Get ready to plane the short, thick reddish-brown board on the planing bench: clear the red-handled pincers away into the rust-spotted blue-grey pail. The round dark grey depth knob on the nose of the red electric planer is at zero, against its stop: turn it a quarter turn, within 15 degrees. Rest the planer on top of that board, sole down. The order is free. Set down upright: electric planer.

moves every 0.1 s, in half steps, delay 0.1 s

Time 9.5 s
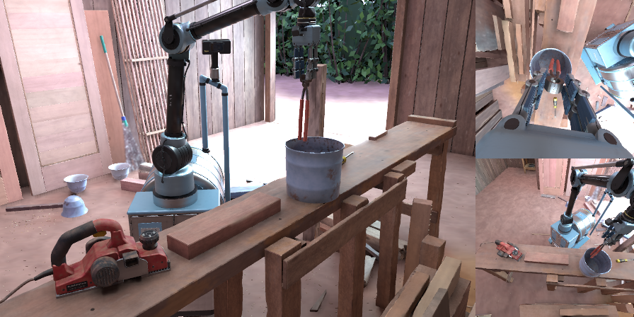C518 R559541626500600500430500572039

R536500530
R524500521
R512498512
hold
hold
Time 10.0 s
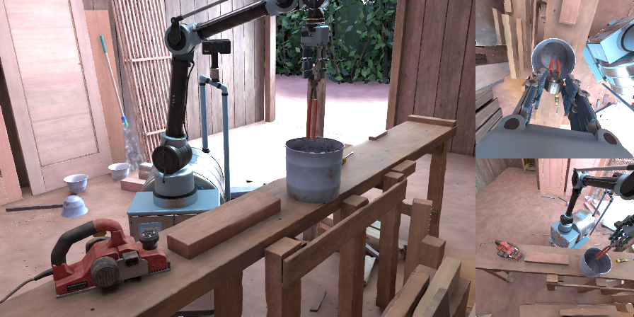C518 R566541632500600500430500572039

hold
hold
R495516496
R490540492
R484566484
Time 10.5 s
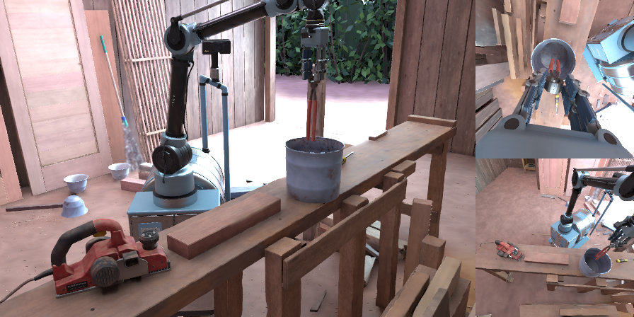C518 R565544631500600500430500572039

R480580482
R477594477
R477600477
R476600475
R477594477
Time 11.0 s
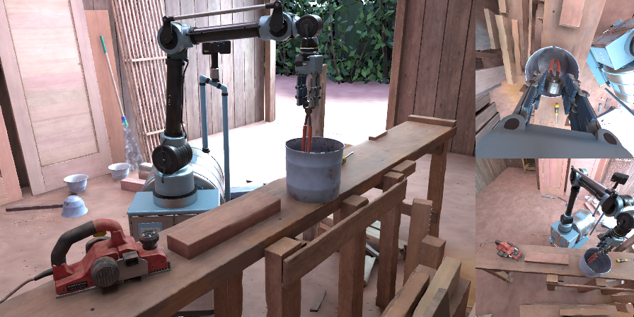C518 R560567625500600500430500572039

R481582479
R483570482
R489556490
R492546495
R497540499
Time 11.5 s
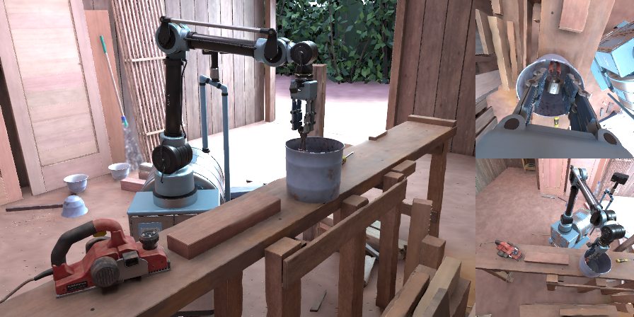C518 R556587620500600500430500572039

R501536502
R509530511
R519524521
R533516536
R544518546
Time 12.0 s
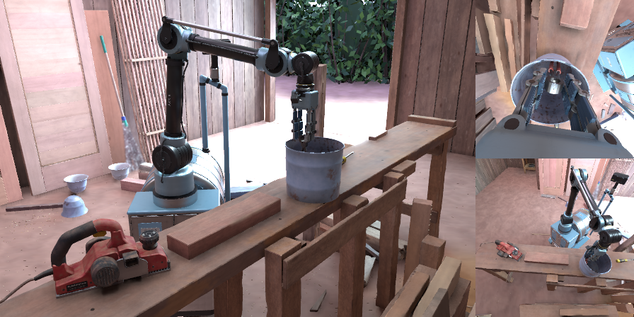C518 R558595622500600500430500572039

R548522553
R548526550
R547530549
R545534548
R543538549
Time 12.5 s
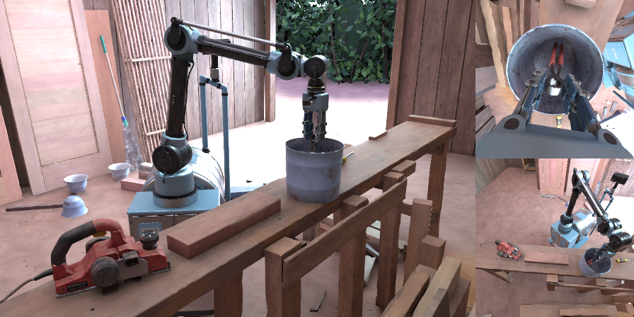C518 R570600634500600500430500572039

R544538546
R539534542
R532530534
R522522526
R516514519502500499517
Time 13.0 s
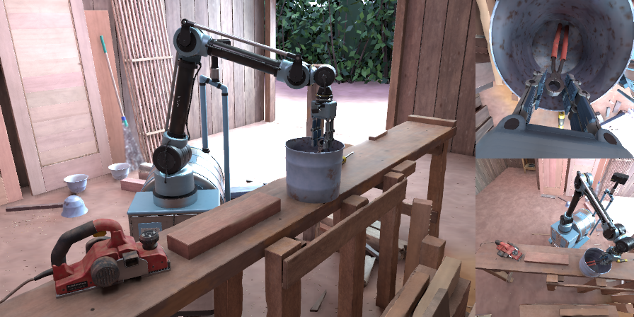C518 R579609644500600500430500572039

R509506511
hold
hold
hold
hold
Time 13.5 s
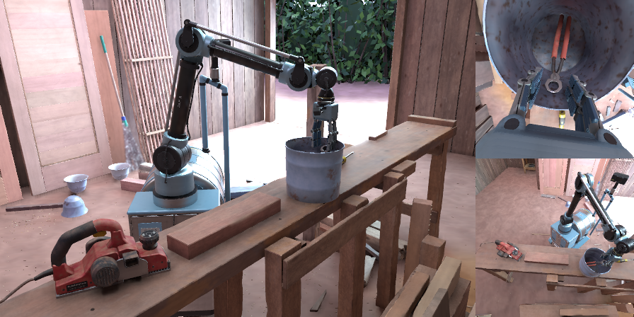C518 R580611646500600500430500572056

R497476499
R493452497
R488424491
R482414485498498501500
R461422465498492501500
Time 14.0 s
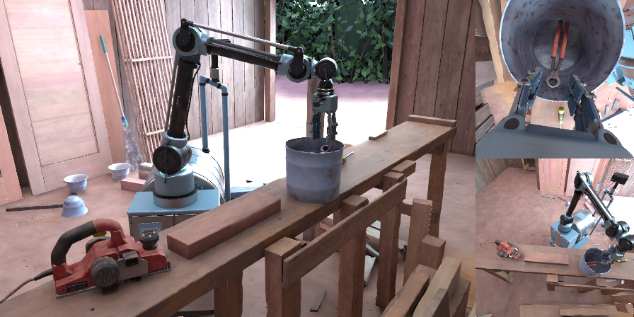C518 R579600644500600500430500572056

R438444446500486500500
R423470429500484500500
R417490426500482500503
R415502423498480501500
R414502421498478501500
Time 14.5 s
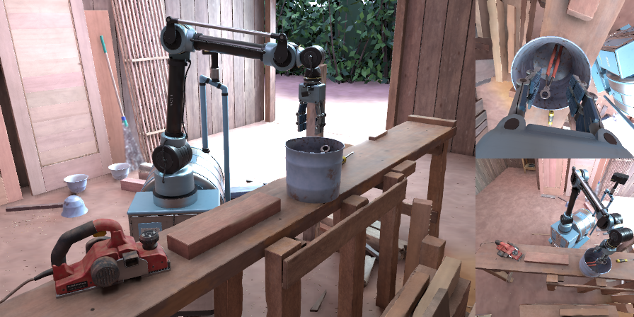C518 R562591628500600501422500562059

R414502421498478501500
R414502421498480501500
R414502421498480501500
R415502420498480501503
R414502421498480501500
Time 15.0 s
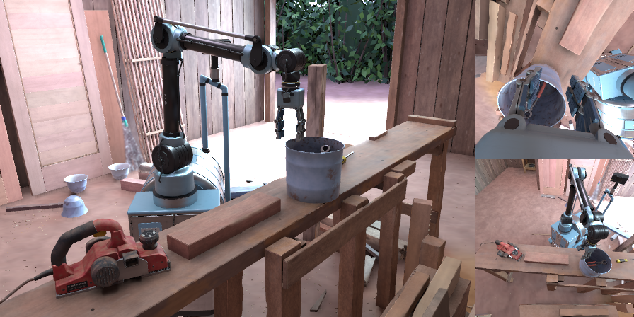C518 R541591608501600501411500547059

R415502423498480501500
R415502423498478501500
R414502421498478501500
R414502421498480501500
R414502421498480501500
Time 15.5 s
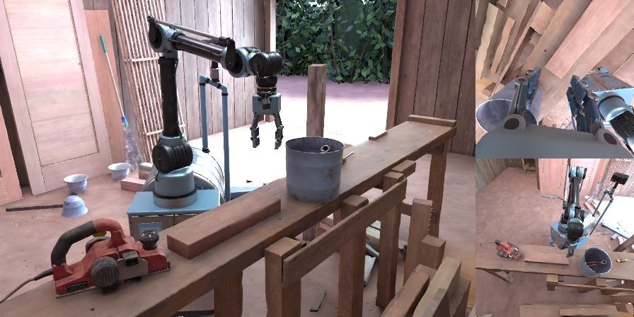C518 R519592588501600501404501530062

R414502421498480504503
R414502421498478504500
R415502420498480501500
R415500420498480501500
R415500420498480501500
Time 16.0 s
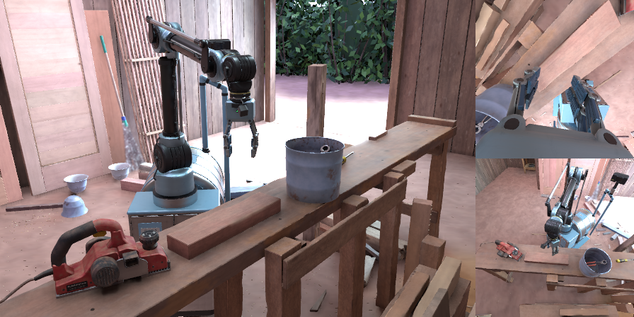C518 R498593567501600501401501512065

R414502421498478501500
R414502421498480501503
R414502421498480504500
R414502421498480504500
R414502418498478501500
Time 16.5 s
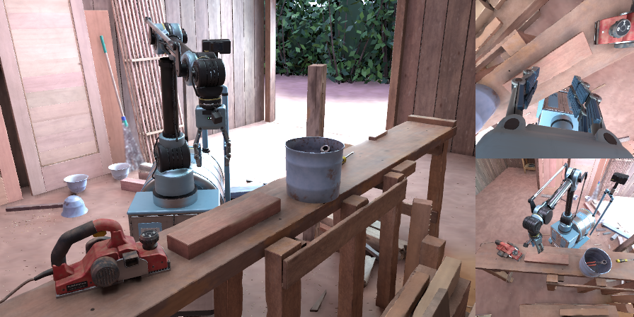C518 R476593547500600500400500494068

R415502420498478501500
R415502420498480501500
R414502421499480503500
R413500419498480501503
R414500421498480501500
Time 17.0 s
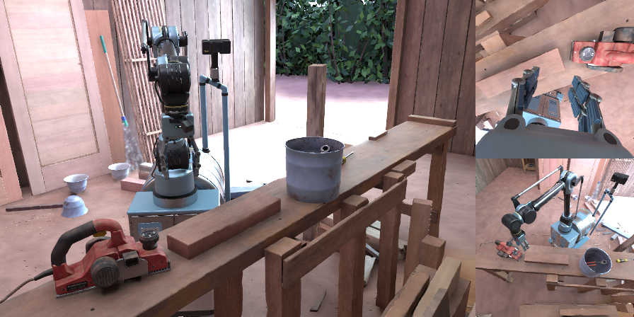C518 R455594527501600501403501476068

R416504422498480501500
R426516430499482503500
R438530442498486501500
R460542463498490501500
R480548482
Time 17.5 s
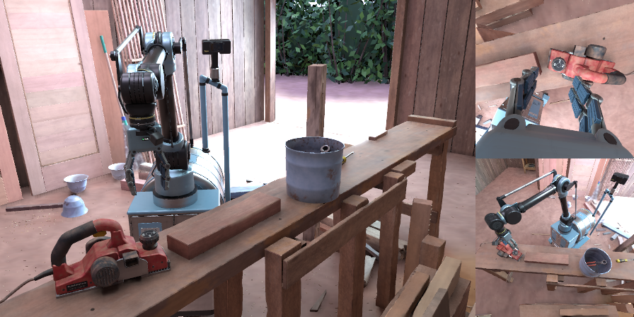C518 R437598509501600500408501462071

R495538496
R498526501
R501510502
hold
hold
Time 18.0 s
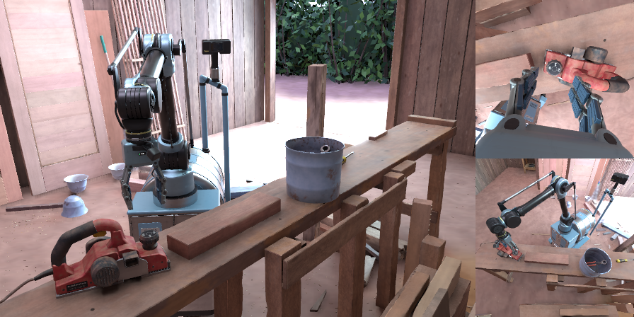C518 R435606508500600500408500461071

hold
R499516503
R499536503500498500496
R501556502
R501566502500498500495
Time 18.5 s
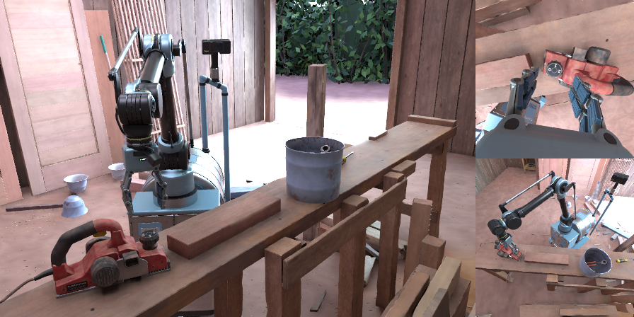C518 R435611508500600500408500460069

R501570502
R501566502
R501554502
R500544500
R499528503
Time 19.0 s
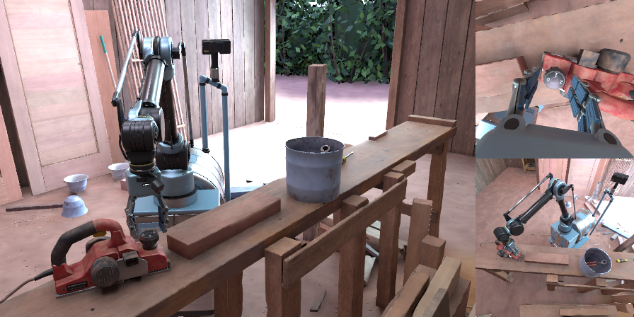C518 R436628508500600500409500459066

R499518503
R499506503
hold
hold
R501496502500500500460
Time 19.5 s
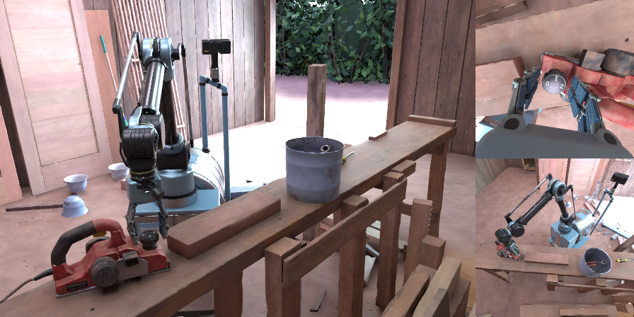C518 R435632508500600500409500459066

R501496502500500500460
R500498500500500500460
R500498500500500500460
R500498500500500500490
R498498501500500500490
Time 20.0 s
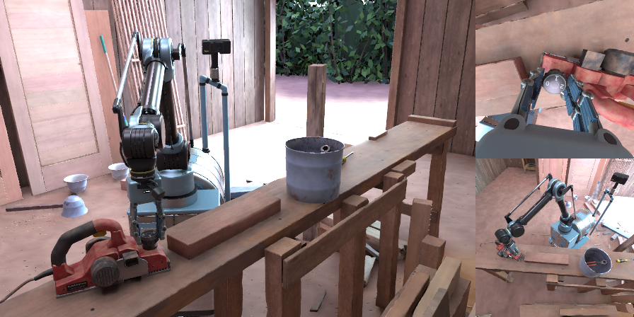C518 R436632508500600500409500459049

R498498501500500500490
hold
hold
hold
hold
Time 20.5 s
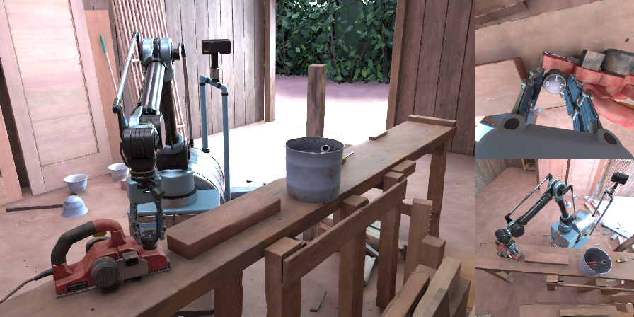C518 R436632508500600500409500459049

R500498500500488500500
R500498500498470501500
R500498500498448501500
R500498500498432501500
R500498500498418501500
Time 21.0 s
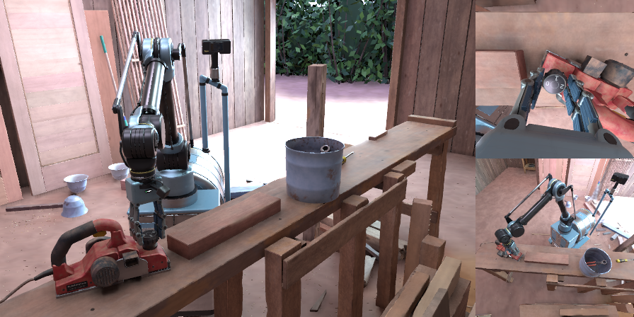C518 R436632508500600500421500438049

R498498501498410501500
R498498501498406501500
R500498500500406500500
R500498500500410500500
R498498501500418500500
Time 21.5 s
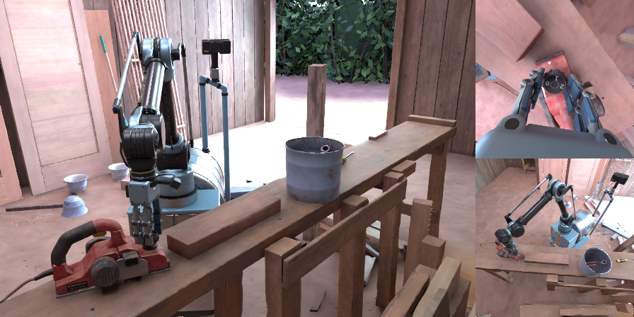C518 R436632508500600500488500401049

R498498501500430500500
R498498501499444498500
R498498501498462501500
R500498500498476501519
R500498500498488501500
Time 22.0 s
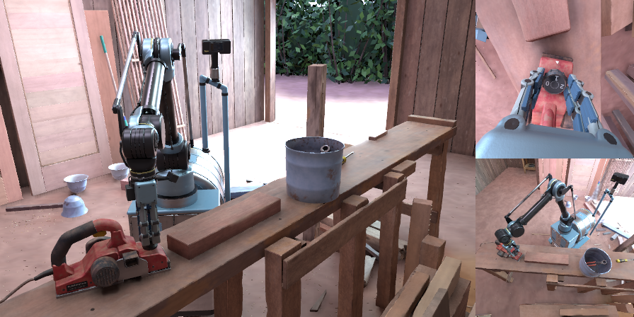C518 R436632508500600500537500407049

hold
hold
hold
hold
R490476499
R478458494500500500497
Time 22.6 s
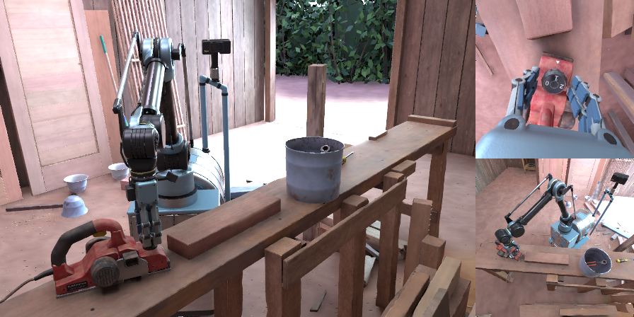C518 R436632508500600500540500409068

R449458481
R426474469500500500496
R410490462
R414498465
R426504469
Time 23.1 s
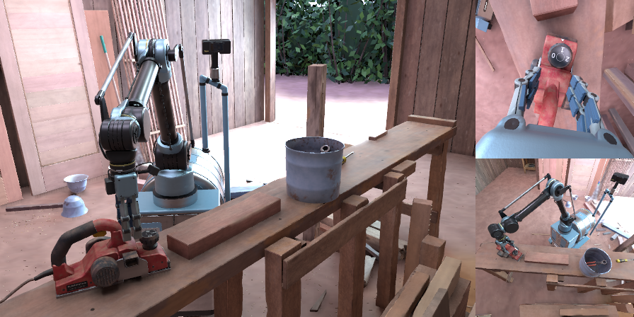C518 R422625502500600500541500409063

R442504476498500501497
R460502484
R473500490
R486498496
R495498499500500500500
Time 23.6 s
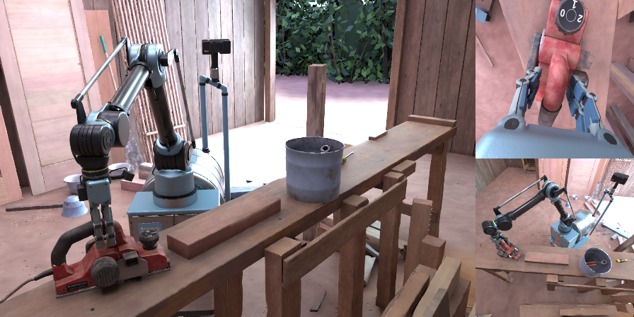C518 R409626496500600500541500409060

R501496502
R501496502500500500460
R501496502500500500460
R501498502500500500460
R501498502500500500460
